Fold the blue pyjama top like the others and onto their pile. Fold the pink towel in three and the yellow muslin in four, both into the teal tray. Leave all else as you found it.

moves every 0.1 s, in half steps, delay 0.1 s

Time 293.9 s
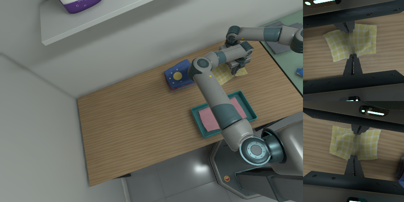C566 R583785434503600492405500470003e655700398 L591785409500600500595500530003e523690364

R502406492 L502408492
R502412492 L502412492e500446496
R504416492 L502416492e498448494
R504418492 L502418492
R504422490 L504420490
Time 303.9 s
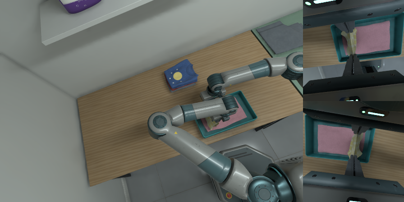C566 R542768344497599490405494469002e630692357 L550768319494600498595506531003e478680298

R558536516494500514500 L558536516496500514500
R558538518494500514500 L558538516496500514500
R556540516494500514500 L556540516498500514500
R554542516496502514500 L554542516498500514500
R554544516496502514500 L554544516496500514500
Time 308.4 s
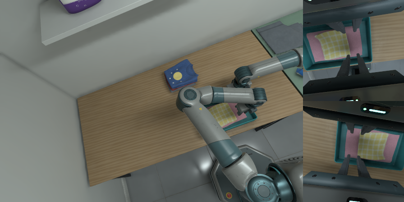C566 R579777356503600492405500469027e661693367 L587777331500600500595500531027e506689324

R494498494 L478488483500500500503
R486498490500500500504 L457478467500500500506
R480498487 L437472454
R474498485502500500505 L429470450500500500504e429474446
R474500485 L427470450
R472500483 L425470452500500500503
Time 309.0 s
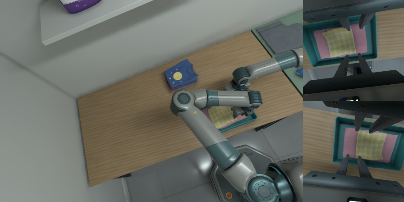C566 R576777355503600492405500469034e657693367 L578773325500600500595500531037e494685315

R473502481500500500500 L425474456
R471500481500500500504 L421476460500500500503
R467500479 L419478464
R465502477502500500500 L419480466500500502503
R463504475504500502500 L417482468
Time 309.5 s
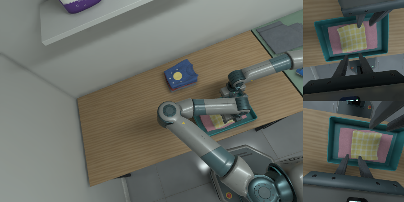C566 R569778351503600492405500469038e650694365 L562768317501600501595499531046e479682299

R459506473504500502503 L417482470498500502503e437490406
R457508473504500502500 L417482470e435490398
R455510471 L417482470500500500503e441494392
R457512471504500502500 L415484468
R459514473504500502503 L415484468500500502503
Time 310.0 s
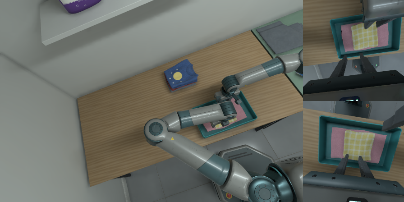C566 R560779346502600494405500469041e641695362 L545765311501600500595499531052e466681278

R465514473504500502500 L415486468
R469516477504500502500 L415486470500500502503
R475518479506500502500 L413486470
R479520481506500502500 L411488467500500502503
R483524481508500504500 L411490467
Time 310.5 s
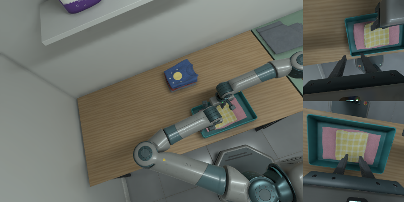C566 R553783342501600497405501469044e634697359 L527763306501600501595499531061e457683255

R484528484508500504500 L411490467500500502503
R488534488508500504500 L411492467
R490536490508500502500 L415494470
R492536502 L439496476
R492534514 L464496485
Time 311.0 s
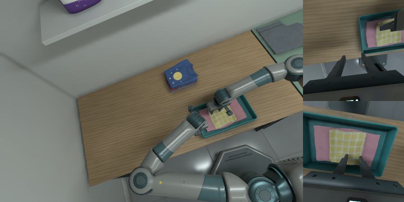C566 R550790339500600502405500469044e630701357 L509761300501600501595499531064e455688233

R493530528
R493524534 L498498498
R493518530
R493512522
R496510516
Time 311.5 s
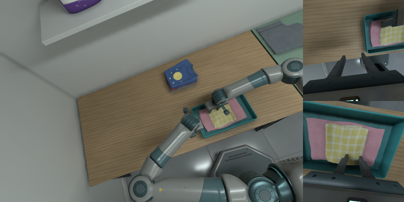C566 R548795345500600503405501469044e629704356 L506761299500600501595500531064e455688231

R496508514
R498506510
hold
hold
R502496500
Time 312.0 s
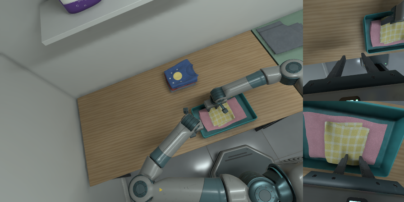C566 R547797347500600503405501469044e629705356 L506761298500600501595500531064e455688231

R504480498
R506464500
R508450500
R512442500
R526432505
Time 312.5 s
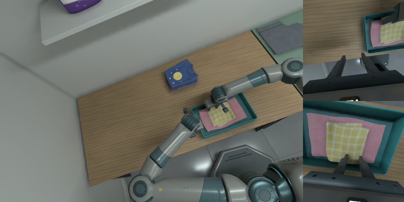C566 R548792347499600503405500469044e630701357 L506761298500600501595500531064e455688231

R540422507
R552416509
R556416510
R544438507
R526464503500500500500
